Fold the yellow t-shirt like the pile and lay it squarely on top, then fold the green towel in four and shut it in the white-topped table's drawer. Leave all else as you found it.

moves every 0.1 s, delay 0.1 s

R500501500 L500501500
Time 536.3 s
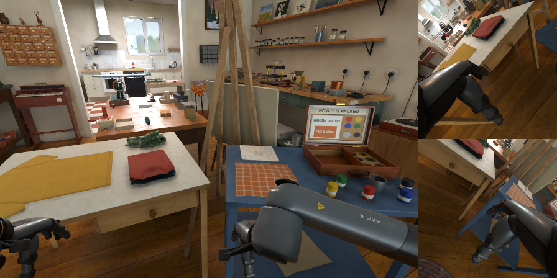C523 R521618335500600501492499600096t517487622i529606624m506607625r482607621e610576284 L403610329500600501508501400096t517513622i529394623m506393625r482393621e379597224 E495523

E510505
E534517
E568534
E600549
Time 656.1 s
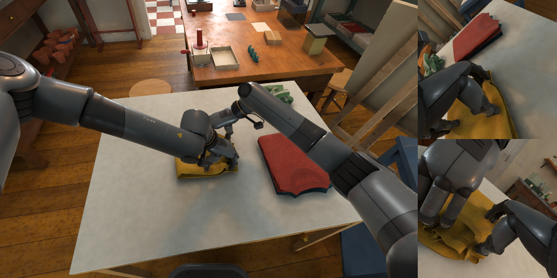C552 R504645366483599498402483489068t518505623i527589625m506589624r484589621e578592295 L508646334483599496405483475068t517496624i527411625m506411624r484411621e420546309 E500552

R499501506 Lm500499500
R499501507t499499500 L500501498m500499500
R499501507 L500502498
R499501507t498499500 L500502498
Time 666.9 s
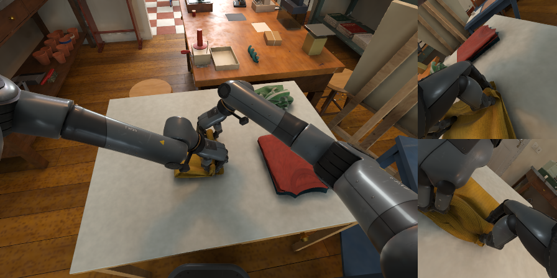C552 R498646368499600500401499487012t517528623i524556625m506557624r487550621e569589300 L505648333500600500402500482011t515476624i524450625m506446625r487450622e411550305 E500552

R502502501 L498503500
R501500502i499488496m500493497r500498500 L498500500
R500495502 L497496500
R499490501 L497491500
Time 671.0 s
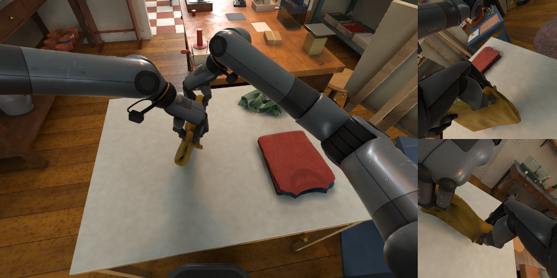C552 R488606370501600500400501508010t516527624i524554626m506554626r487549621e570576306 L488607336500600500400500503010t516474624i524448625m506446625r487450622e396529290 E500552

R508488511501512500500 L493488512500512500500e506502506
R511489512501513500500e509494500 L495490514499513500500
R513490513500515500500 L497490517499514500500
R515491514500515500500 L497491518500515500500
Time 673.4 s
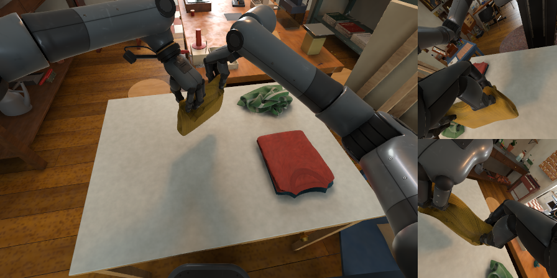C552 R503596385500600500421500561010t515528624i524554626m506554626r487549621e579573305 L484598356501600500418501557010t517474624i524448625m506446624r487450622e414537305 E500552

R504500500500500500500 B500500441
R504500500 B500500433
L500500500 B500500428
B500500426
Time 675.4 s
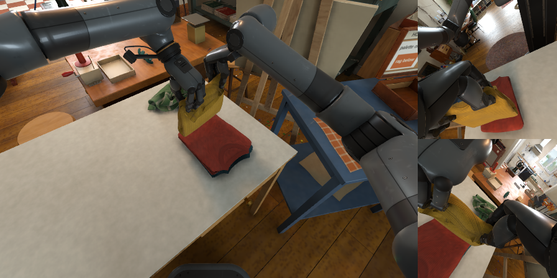C552 R503595385500600500421500561010t514528624i524554626m506554626r487549621e579573305 L485597356501600499418501558010t517474624i524448625m506447624r487450622e414536305 E500552

hold
hold
hold
hold
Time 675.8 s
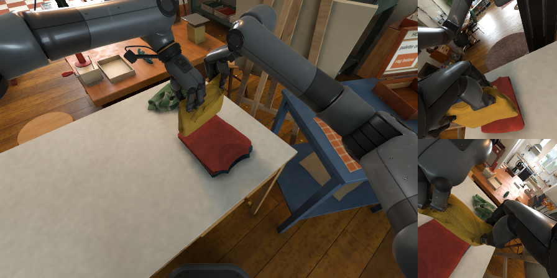C552 R503595385500600500421500561010t514528624i524554626m506554626r487549621e579573305 L485597356501600499419501558010t517474624i524448625m506447624r487450622e414536305 E500552

hold
hold
hold
hold
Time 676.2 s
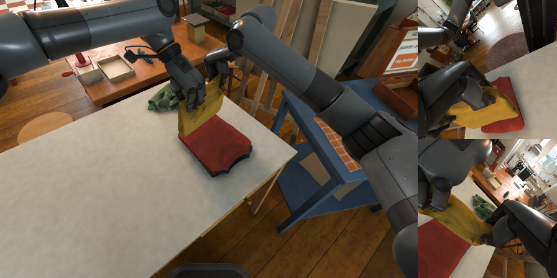C552 R503595385500600500421500561010t514528624i524554626m506554626r487549621e579573304 L485597356501600499419501558010t517474624i524448625m506447624r487450622e414536305 E500552

hold
hold
hold
hold
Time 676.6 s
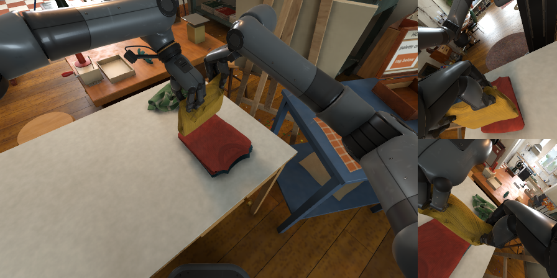C552 R503595385500600500421500561010t514528624i524554626m506554626r487549621e579573304 L485597356501600499419501558010t517474624i524448625m506447624r487450622e414536305 E500552

hold
hold
hold
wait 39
R499500499 L499499502
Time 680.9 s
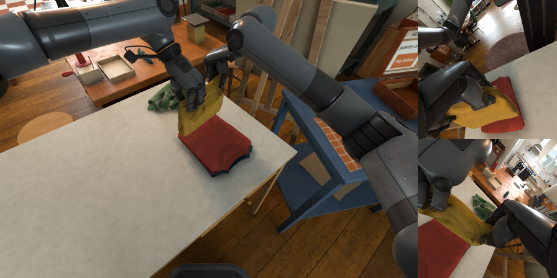C552 R503595385500600500421500561010t514528624i524554626m506554626r487549621e579573304 L485597356501600499419501558010t517474624i524448625m506447624r487450622e414536305 E500552

R498500498 L499499504
R498501500500500500500m500490495 L498500505
R498501502500501500500 L497500505501500501500
R498500504500502500500 L496500506501502501500
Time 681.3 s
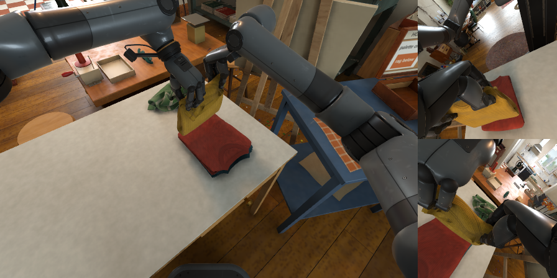C552 R503596385500600500421500562010t514528624i524554626m506554626r487549621e578573305 L484597358500600500418500558010t518474624i524448625m506447624r487450622e415537305 E500552

R498500506500503500500 L495500508500503500500
R498501507500504500500 L495501509500503500500
R498502507500504500500 L494501510500503500500
R498502507500504500500 L494502510500504500500
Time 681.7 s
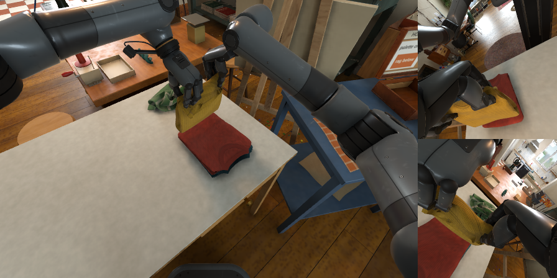C552 R502596388500600500425500566010t514528624i524554626m506554626r487549621e576572306 L482598362500600500421500562010t518474624i524448625m506447624r487450622e418538307 E500552

R498502507500503500500 L494502509500504500500
R499502506500503500500 L496503507500503500500
R499503504500503500500 L496503506500503500500
R500504503500503500500 L497504505500503500500
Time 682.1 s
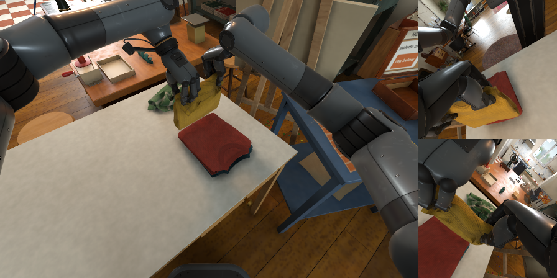C552 R501597390500600500427500569010t514528624i524554626m506554626r487549621e574572306 L480599365500600499424501565010t518474624i524448625m506447624r487450622e422540308 E500552

R500505503500503500500 L497505505501502500500
R500507502 L498507504501502501500
R500508501501502500500 L498508503500502501500
R501510501 L499509502500502500500
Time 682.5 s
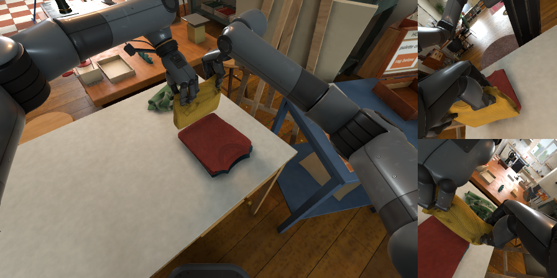C552 R501600392500600500430500572010t514528624i524554626m506554626r487549621e573573306 L479602368500600500427500568010t518474624i524448625m506447624r487450622e425542310 E500552

R501510500500501500500t505525493 L500510500
R503511497 L502511497e500500500
R505511493 L504512493e497500499
R508512489 L507511490
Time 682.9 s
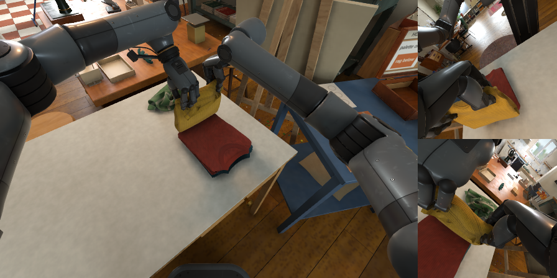C552 R502605391500600500431500572010t514528624i524554626m506554626r487549621e575576304 L480607366500600500427500569010t518474624i524448625m506447624r487450622e425543310 E500552

R510513487 L509512488
R511514487t505526492 L510513487
R510513488 L510514487
R510514488 L509514488
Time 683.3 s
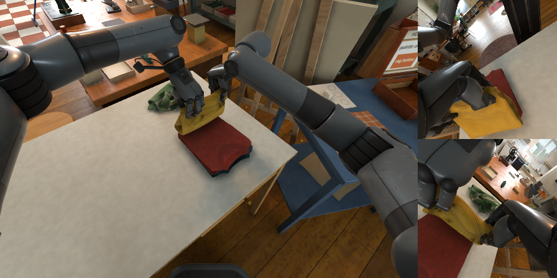C552 R506611385500600500431500572010t513528624i524554626m506554626r487549621e581580300 L484612361500600500427500569010t518474624i524448625m506447624r487450622e423545309 E500552

R509514488 L508514488
R510514488 L509514488
R510514488 L509514488
R509514488 L509514488
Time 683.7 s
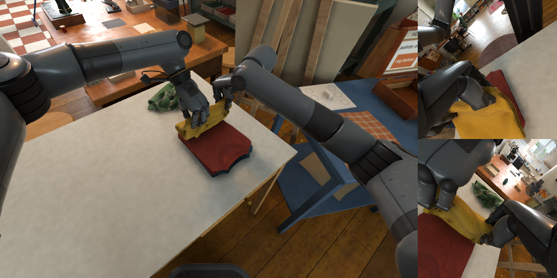C552 R510617380499600500431500572010t513528624i524554626m506554626r487549621e586584295 L488619356500600500427500569010t518474624i524448625m506447624r487450622e422548309 E500552

R508514490 L508514489e500502500
R507514491 L507514490
R507514490500500499500 L507513491
R508513490 L507514491
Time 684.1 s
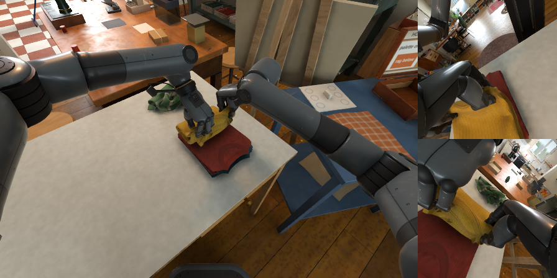C552 R513623376500600500431500572010t513528624i524554626m506554626r487549621e590588291 L491625352500600500427500569010t518474624i524448625m506447624r487450622e422549309 E500552

R507513491 L507513491
R507514492 L506513491
R506513492 L506513492
R506513492 L505513492
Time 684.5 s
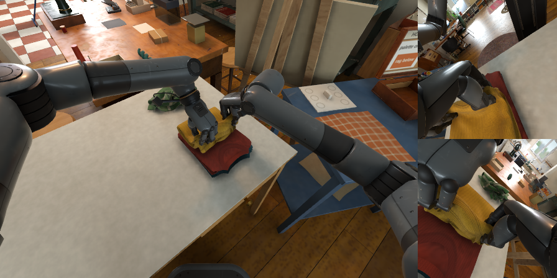C552 R516629373500600500431500572010t513528624i524554626m506554626r487549621e592589288 L494630349500600500427500569010t518474624i524448625m506447624r487450622e422551309 E500552

R505512493 L505512493
R505511494 L504511494
R504508496 L503509495e503500501
R503507497 L502507497e503499501
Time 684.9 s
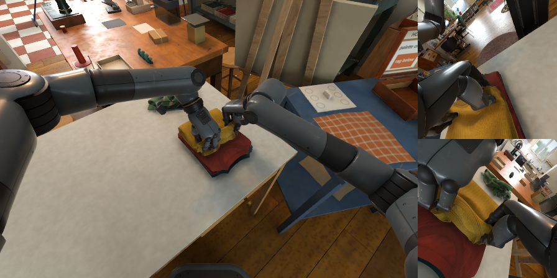C552 R518634370500600500431500572010t513528624i524554626m506554626r487549621e594592284 L496635346500600500427500569009t518474624i524448625m506447624r487451621e423554309 E500552

R502506498 L501506498e501502500
R502505498 L501506498
R502505499
L500504500
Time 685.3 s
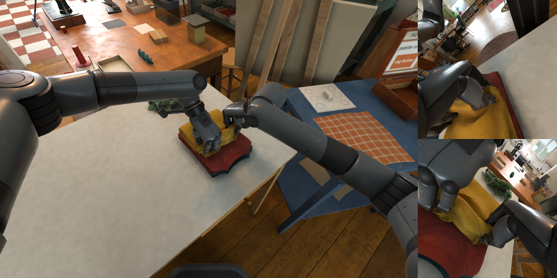C552 R519635370500600501431499572010t514528624i524554626m506554626r487549621e595592284 L497637346500600501427500569009t518474624i524448625m506447624r487451621e423554309 E500552

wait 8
R502504500t505521494i499490497m500494497r500502501 L500503499t500481495i499511496m500501499r500498501
R503504499t503503499i501509501m500511500r499516502 L501503498t499498500i501491502m500486502r499484503
R504504498t503482500i503527501m500527500r497533501 L502503498t499517501i503469501m500468502r497466501
R504504498t502474499i503533499m500529499r497533499 L502503498t500524500i503465499m500466500r497464499
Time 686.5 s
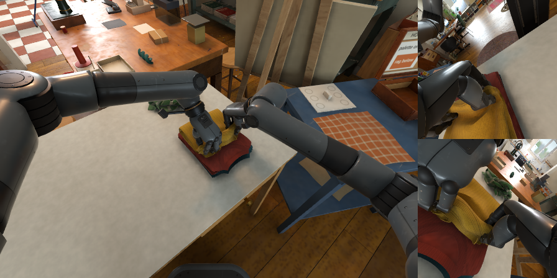C552 R519635369500600501431499572012t515528624i524555626m506557626r487554623e595592283 L497637345500600501427500569013t517474624i524445626m506443625r487446623e423554309 E500552

R502503498t502473498i503531497m500525498 L502502499t500526499i503470497m500474498r498476497
R501502498t500486499i503526495m500522497r499510498 L502502499t500521497i501485497m500488498r499490498
Rt500496500i502520495m500518497r499508499 L501501499t500514497i500495499m500497499r500495499
R499501499i501514495m500513497 L501500499
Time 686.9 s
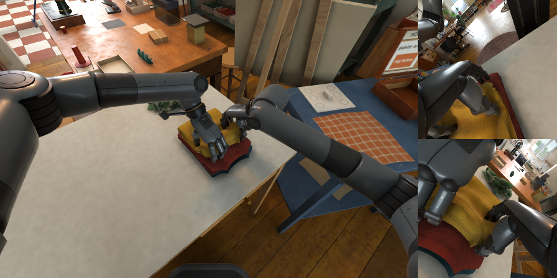C552 R520636368500600500431500572071t517501623i527588625m506589624r484586622e596592282 L498637344500600500427500569074t517499624i528409625m506408625r484412621e423555309 E500552

R500501498i501508497 L501500499t500501500i500501500r500499500
R501501498t500501500i500502500m500502500r500501500 L502501498t500491502i500503500m500501500r500505500
R502500498i500499502m500498501 L502502497t500485502i500505500m500502500
R502501498i500496503m500496502 L502502497t500484501i500506500m500503500
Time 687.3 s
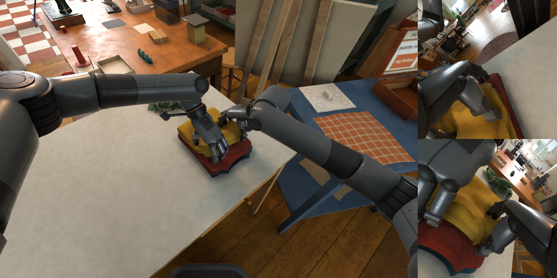C552 R521636367500600500431500572083t517502624i529601621m506601622r483592621e597593281 L498638343500600500427500569078t517504623i528410625m506409624r484411621e423555309 E500552

R502502498i499495502m500495501 L502502498t501489501m500503500r500502500
R503502497i499494502m500494502 L503501498t501493500m500503500r500503500
R503502497i499493501m500494501 L503501497i500502500m500503500r500504500
R503502498i499493501m500494501 L503502497t500497500i500501500r500504500
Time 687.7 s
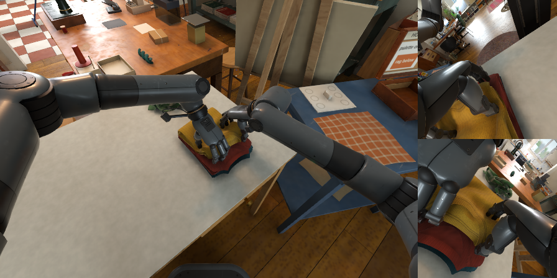C552 R522636366500600500431500572078t517502624i528597624m506596624r483592621e598593280 L500638343500600500427500569063t517493624i527415625m506412624r484416621e423555309 E500552

R503502498i499494501m500494501 L503502497m500502500r500503500
R502502497i499495502m500494501 L503501497r500503500
R502502497i500496501 L503501497
R503502497i500496501 L503502498t501497500
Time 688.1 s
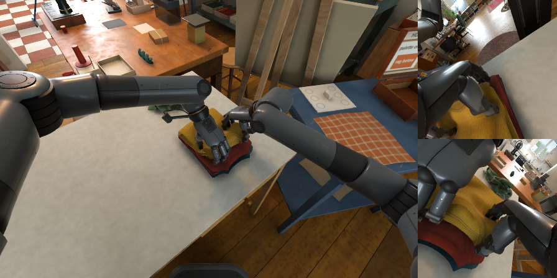C552 R522636366500600501431499572074t517502624i528592625m506593625r483592621e599593279 L500638342500600501427499569063t516495624i527416625m506414624r484419621e424555309 E500552

R503502497m500496500 L503502497
R503503497i500497500 L503501497
R503503498 L502501497
R503502498 L502502497t500496500
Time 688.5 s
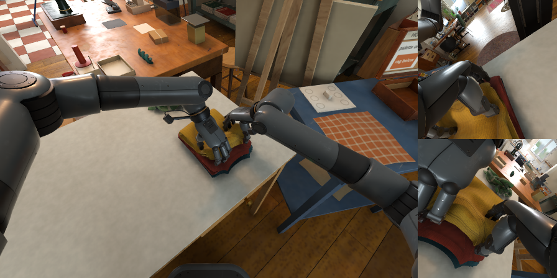C552 R523636365500600501431499572072t517502624i528590625m506591625r483592621e600593278 L501638341500600501427499569064t516496623i527416625m506415624r485421621e424555309 E500552

R504502497i500498500m500498500 L502502497
Ri500499500 L503501497
R503502498
L502502499i500499500
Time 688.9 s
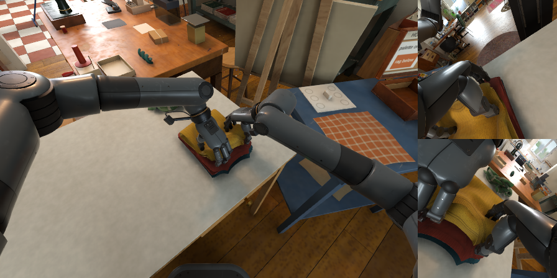C552 R524636364500600501431499572072t517502624i528590625m506591625r483592621e600592278 L502638340500600501427499569064t516496623i527416625m506415624r485421621e424555309 E500552

R501503499
Ri500499500
Rm500499500
R501502500
Rm500499499
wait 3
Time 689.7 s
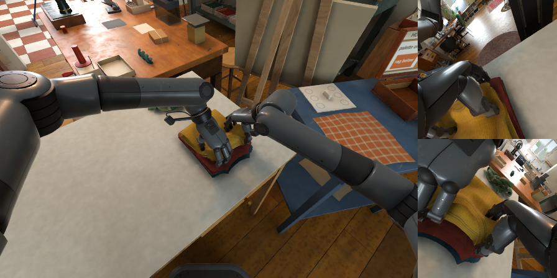C552 R524636364500600501431499572073t517502624i528591625m506591624r483592621e601592278 L502638340500600501427499569065t516496623i527415625m506415624r485421621e424555309 E500552

Rm500499501 L501501499
R501500500 L501499499
R501497500 L500497500
R500493500 L500492500499499500500
R500488500 L500487500
R500484500500499500500 L499483500500498499500i500501500
